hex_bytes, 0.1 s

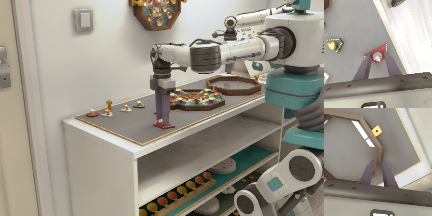R 356 476 2025, 0 100 0, -6 0 100, 27. L -1 511 1376, 0 100 0, 44 0 -90, 42. Base. Camera 550, 0 32 95, 100 1 0

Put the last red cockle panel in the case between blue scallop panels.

800800800800800800C94800800800800800800CF9800800800
